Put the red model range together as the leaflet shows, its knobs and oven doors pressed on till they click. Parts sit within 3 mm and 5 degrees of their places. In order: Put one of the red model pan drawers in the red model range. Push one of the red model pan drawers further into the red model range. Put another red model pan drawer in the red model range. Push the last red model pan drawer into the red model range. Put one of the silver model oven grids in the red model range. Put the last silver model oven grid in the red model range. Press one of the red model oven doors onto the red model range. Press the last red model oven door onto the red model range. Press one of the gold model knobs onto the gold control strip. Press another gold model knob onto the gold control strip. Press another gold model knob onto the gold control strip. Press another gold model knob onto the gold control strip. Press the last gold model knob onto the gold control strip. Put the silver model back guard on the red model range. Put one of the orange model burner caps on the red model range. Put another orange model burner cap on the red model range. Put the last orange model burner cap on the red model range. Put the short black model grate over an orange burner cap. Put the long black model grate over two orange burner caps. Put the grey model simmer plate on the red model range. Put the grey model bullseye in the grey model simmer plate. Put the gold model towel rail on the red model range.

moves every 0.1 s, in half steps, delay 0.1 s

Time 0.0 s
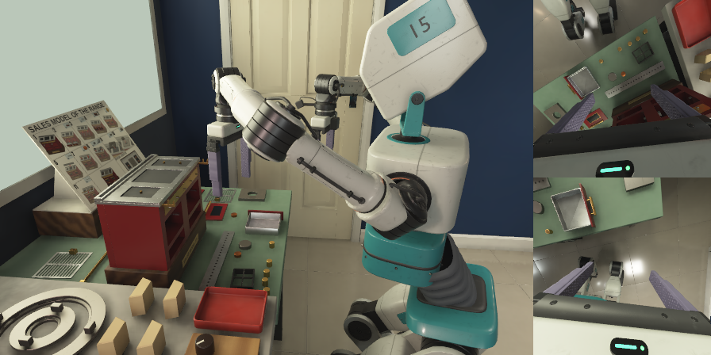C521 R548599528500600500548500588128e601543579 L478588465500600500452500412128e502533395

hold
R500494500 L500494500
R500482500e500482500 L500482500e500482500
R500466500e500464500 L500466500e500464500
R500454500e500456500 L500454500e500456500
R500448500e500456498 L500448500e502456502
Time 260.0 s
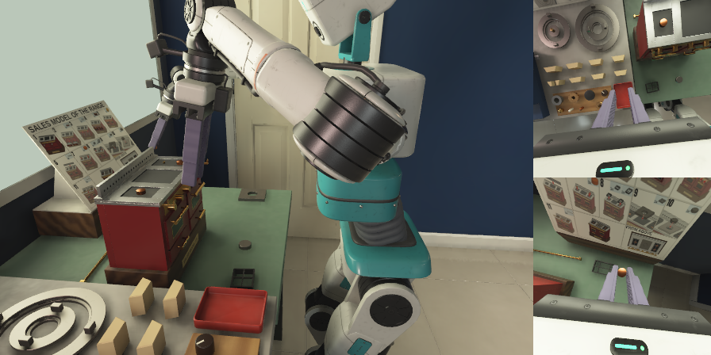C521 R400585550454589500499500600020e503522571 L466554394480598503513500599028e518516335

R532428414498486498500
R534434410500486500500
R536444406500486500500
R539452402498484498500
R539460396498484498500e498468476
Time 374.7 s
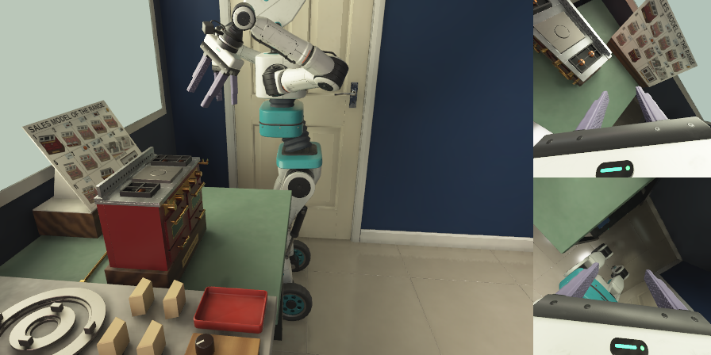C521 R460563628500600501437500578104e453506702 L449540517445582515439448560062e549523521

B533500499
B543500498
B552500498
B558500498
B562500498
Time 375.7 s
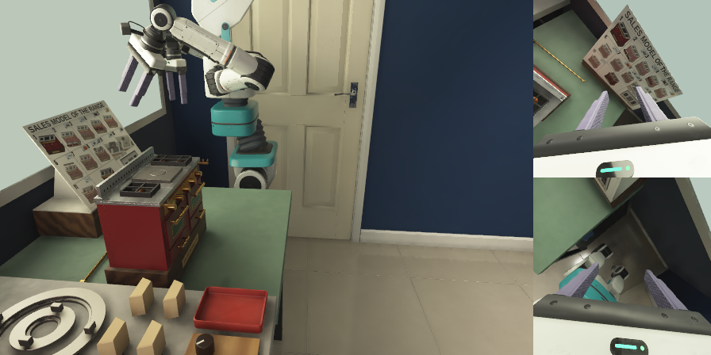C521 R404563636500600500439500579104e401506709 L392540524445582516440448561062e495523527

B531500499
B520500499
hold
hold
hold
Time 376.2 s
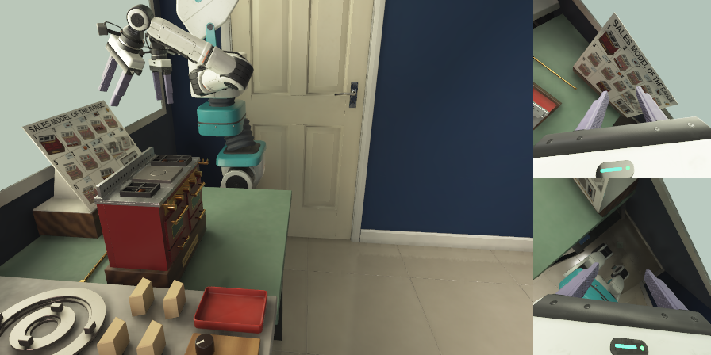C521 R392563638501600500439500579104e387506711 L379540526445582516440448561062e479523528

hold
hold
hold
hold
R502500502500508500500 L500498498494508500475
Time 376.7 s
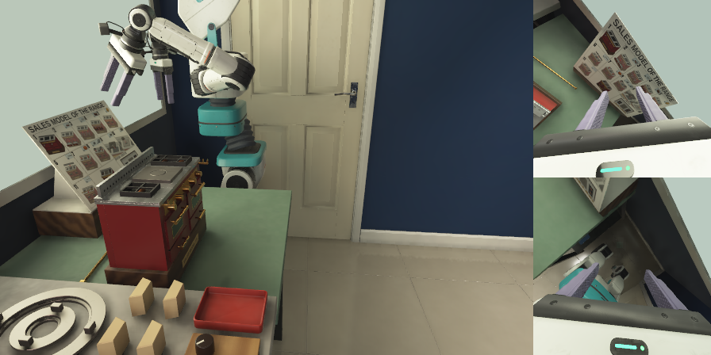C521 R393563637500600501439500579104e387506711 L380540526445582516440448561062e480523528

R501502510500520500500 L500496496486516499500
R504504528500536500500 L503494486474530496500
R511506549500550500500 L504494476464542496500
R515508567500558500500 L502498468460548493500
R518512581500562500500 L503502460459552491500
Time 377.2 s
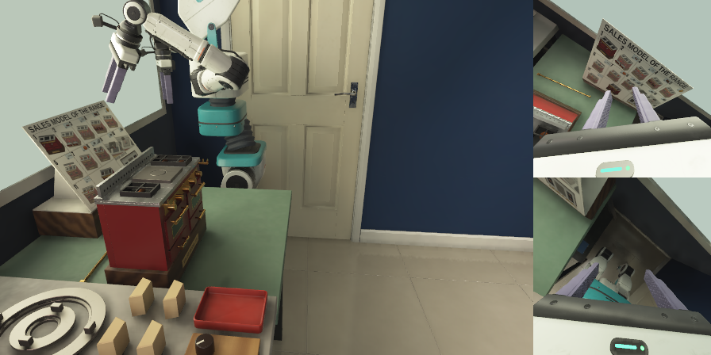C521 R394564645500600500467500594104e388505718 L380539522451586511459466584038e476522526

R520512590500564500500 L503508454461556491500
R522512594500564498500e532488594 L503514452463556489500e476490492
R522512592500564498500 L506520448463556487500e484480499
R522512594502564498500 L506524448463556487500e486484499
R522512592502564500500 L504530448467558486500e488480501
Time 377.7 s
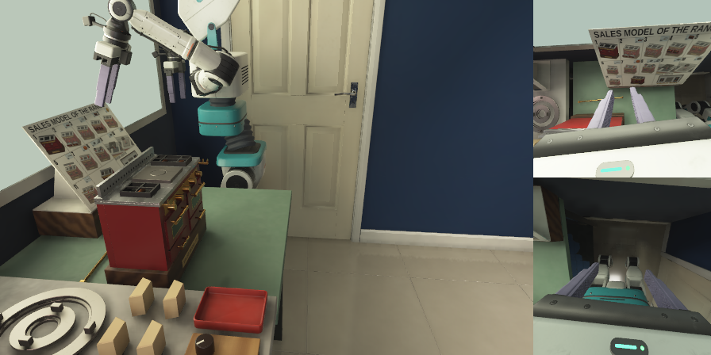C521 R400568670500600499527501596104e395502743 L382542509464593501508502600037e468519524

R520512586502562500500 L504538446469560484500e488482501
R515508571500560498500 L504546444469560482500e484496497
R512506557500554498500 L504554444471560482500e482508493
R508504535502540498500 L504564444473560480500
R503502514502524498500 L504574444475560480500
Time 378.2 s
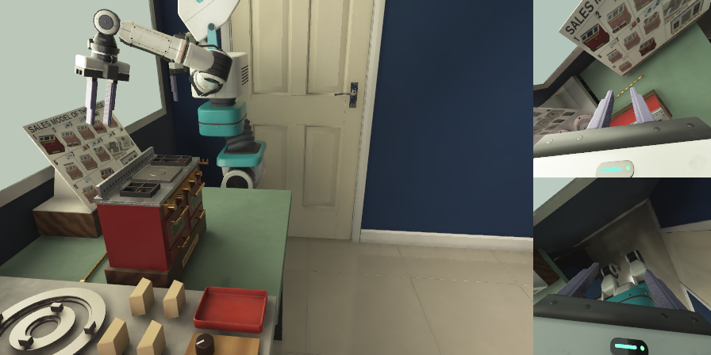C521 R405570690500600499574501567104e409503765 L383555494477597491562521575037e464517523

R500500504502512500500 L504588448477560478500
L503598452480558477500
L505606456482554477500
L505612462485548479500
L502614470489540481500
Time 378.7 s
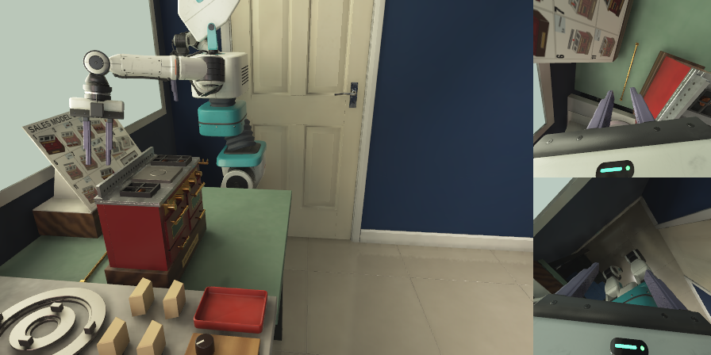C521 R405570691500600500579500561104e411503766 L384581481491598481595514527037e460520521

L502614476491536485500
L501612482493530487500e476518492
L503602488495524490500e474520492
L500576494497516492500e478516495
L500548496496508496500
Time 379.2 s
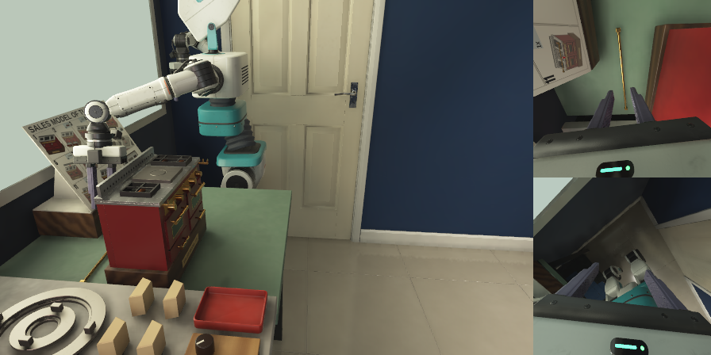C521 R405570691500600500579500561104e411503766 L384612475498597477600501497037e453524519

L498520498498504500500
L502506500
hold
hold
L500506500
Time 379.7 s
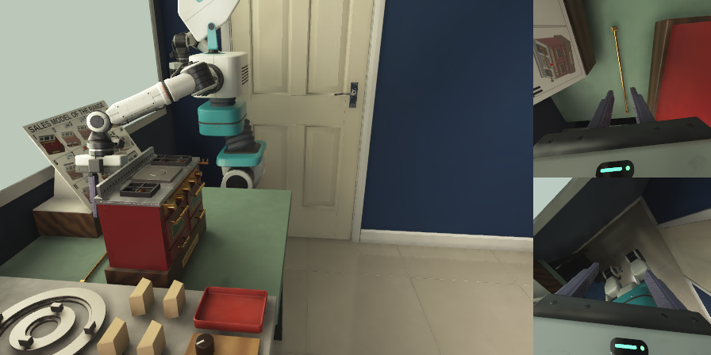C521 R405570691500600500579500561104e411503766 L384616475498597476600500495037e451526519

L500516498
L500534496
L500548494
L500556494
L503556492500502498500
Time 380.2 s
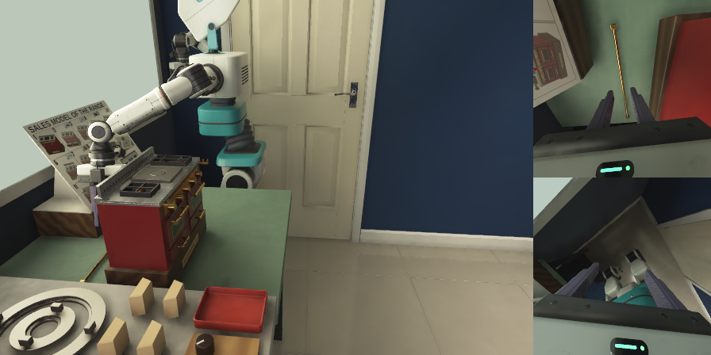C521 R405570691500600500579500561104e411503766 L384624474498597476600500495037e448527518

L503556492
L501552492
L501544492
L499536492
L500524494
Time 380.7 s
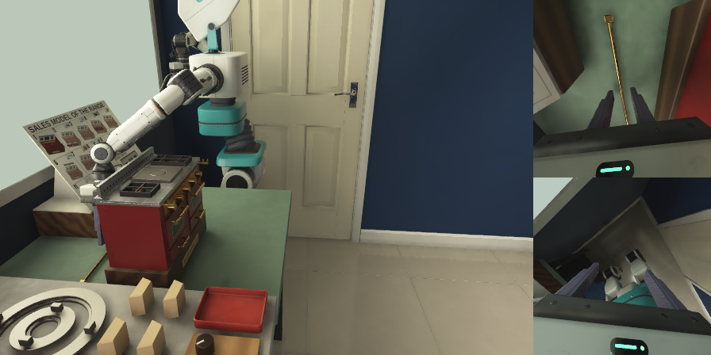C521 R405570691500600500579500561104e411503766 L385638472499597476600499494037e441531518

L500512496
L500504498
L500502500
hold
hold
L500500500500500500462
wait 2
